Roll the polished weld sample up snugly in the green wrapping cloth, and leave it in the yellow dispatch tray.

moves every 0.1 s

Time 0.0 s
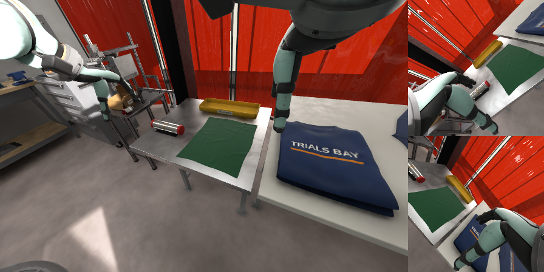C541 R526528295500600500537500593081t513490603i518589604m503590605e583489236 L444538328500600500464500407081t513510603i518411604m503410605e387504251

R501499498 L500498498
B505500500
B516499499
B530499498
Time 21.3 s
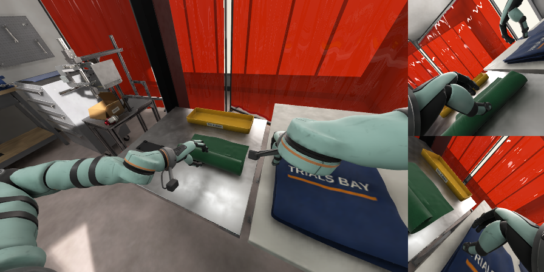C540 R544580315504599513533486593035t513516604i518563605m503563605e596516251 L488590326543587525448546428038t528478605i518425605m503430607e384560287

Lt530448468i504459480m500450487
Lt501447462i503475485m501460483
Lt489465475i501490492
Lt489483487i501494494m500491493
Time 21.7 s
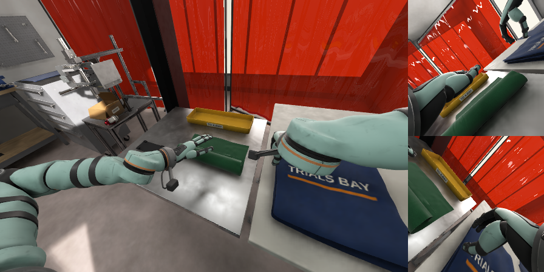C540 R544580315504599513533487593035t513516604i518563605m503563605e596516251 L488590326543587525448546428025t554419567i522384587m504378593e384560287

Lt494494495m500493493
R501498499 L500501499t496497499i500496496
L500510498
L500520497
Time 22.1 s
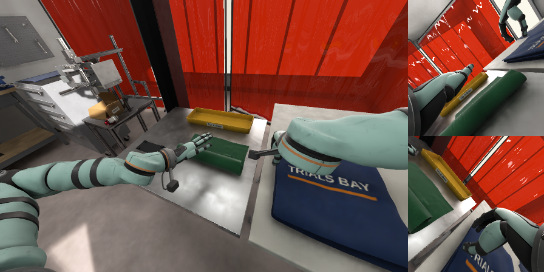C540 R544580315504599513533487593035t513516604i518563605m503563605e596516251 L488592326542587525448546428025t547413562i522379581m504372586e384562286

L500527497t500500501
L499531496
L499529497500500501500
L500524497e503519496
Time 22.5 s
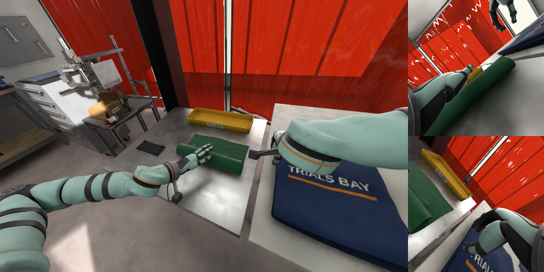C540 R544580315504599513533487593035t513516604i518563605m503563605e596516251 L488605325542587525448546428025t547413563i522379581m504371586e384573283

L501517498t500500499e503513498
L501510500e503509500
L504504506
L507502513
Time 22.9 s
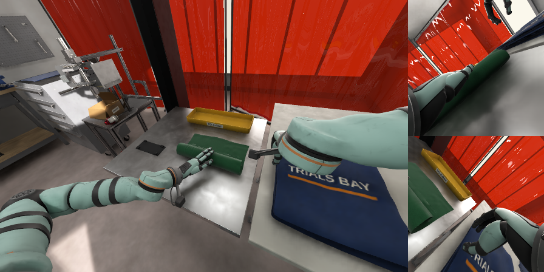C541 R544580315504599513533486593035t513516604i518563605m503563605e596516251 L489611326542587526448546428027t547413562i522378580m504370584e385577283

L511501521i500503503
L515500528i500502502
L518499535i500503502
L521497540
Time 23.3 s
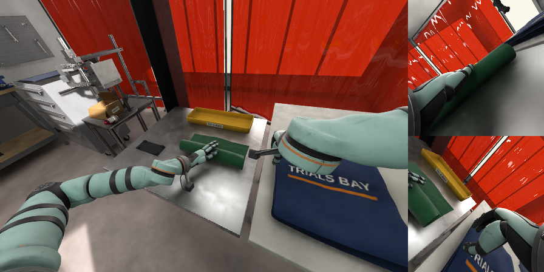C541 R544580315504599513533487593035t513516604i518563605m503563605e596516251 L495611338542587525448546428025t548413561i523380582m504371585e393579290

L522497541t502501501i500499500e529499525
L522498541t498500502i500499500e530497524
L521498541t498500503e531497522
L519499539t498500503i500499499e531497520
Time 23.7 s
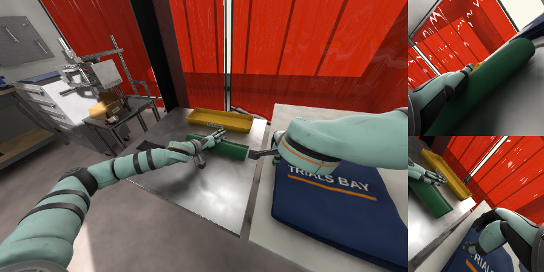C540 R544580315504599513533486593035t513516604i518563605m503563605e596516251 L504610357542587525448546428024t548413562i523380583m504371586e405578301

L516500532t498500502i500499498e526498516
L512500525e521499512
L509500518e516500508
L506500512t501500500e512500505
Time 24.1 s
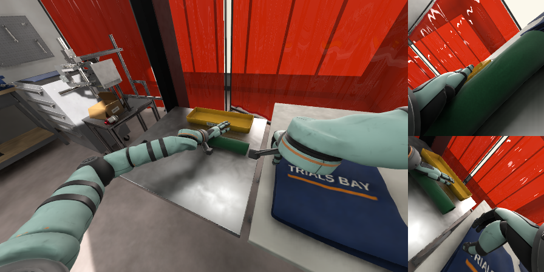C541 R544580315504599513533487593035t513516604i518563605m503563605e596516251 L510610369542588524448545428025t546413564i523380581m504371586e414575306

L503499505e507501502
L501498501t499499499e503502500
L500492499t497499500e501499501
L498487497t497498500e498496501
